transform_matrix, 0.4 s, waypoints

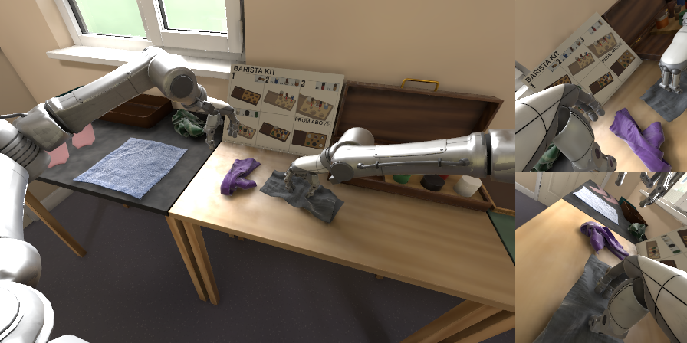R 658 49 17, 0 1 -100, 29 96 1, 37, tips 14 25 134, 26 78 135, 7 78 135, -11 43 72. L 654 293 165, 0 0 -100, -95 30 0, 69, tips 12 -8 134, 25 -94 136, 7 -93 136, -11 -43 72. Base. Head 17 41. Camera 136 27 547, 71 22 -66, 29 -96 0
right matrix: -0.958 0.287 0.003 0.658 0.287 0.958 0.010 0.049 0.000 0.011 -1.000 0.017; gripper: 0.037; thumb: 0.014 0.025 0.134; index: 0.026 0.078 0.135; middle: 0.007 0.078 0.135; ring: -0.011 0.043 0.072
left matrix: -0.298 -0.955 0.000 0.654 -0.955 0.298 0.002 0.293 -0.002 0.001 -1.000 0.165; gripper: 0.069; thumb: 0.012 -0.008 0.134; index: 0.025 -0.094 0.136; middle: 0.007 -0.093 0.136; ring: -0.011 -0.043 0.072
base: 0.000 0.000 0.000
head: 0.299 0.722

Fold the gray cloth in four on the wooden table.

right matrix: -0.958 0.286 0.002 0.658 0.286 0.958 0.011 0.048 0.001 0.011 -1.000 0.015; gripper: 0.002; thumb: 0.016 0.049 0.128; index: 0.025 0.065 0.133; middle: 0.006 0.067 0.132; ring: -0.011 0.043 0.068
left matrix: -0.298 -0.955 0.000 0.654 -0.955 0.298 0.002 0.292 -0.002 0.001 -1.000 0.165; thumb: 0.012 -0.009 0.134; middle: 0.007 -0.094 0.136; ring: -0.011 -0.043 0.071
